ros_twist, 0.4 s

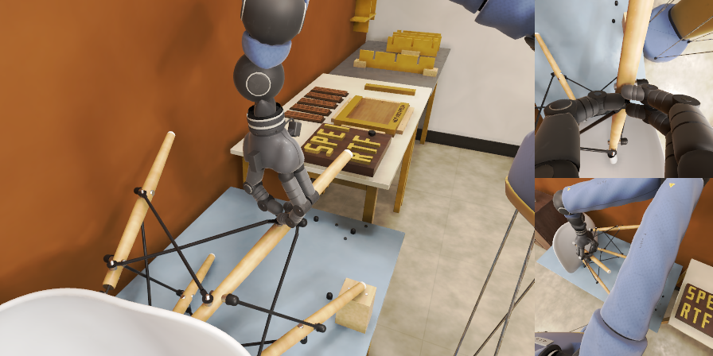R 622 -94 434, -15 -1 -99, -73 68 11, 0, tips 0 -11 158, 15 5 157, -15 13 161. Base. Camera 686 528 889, -5 -86 -51, -100 6 0

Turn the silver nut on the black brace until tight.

twist: {linear: {x: -0.006, y: 0.005, z: 0.000}, angular: {x: 0.00, y: -0.01, z: -1.19}}
gripper: {position: 0.000}
thumb: {thumb_x: 0.000, thumb_y: -0.013, thumb_z: 0.006}
index: {index_x: 0.000, index_y: 0.000, index_z: 0.000}
middle: {middle_x: 0.000, middle_y: 0.020, middle_z: 0.009}
cmd_vel: {linear: {x: 0.000, y: 0.000}, angular: {z: 0.000}}
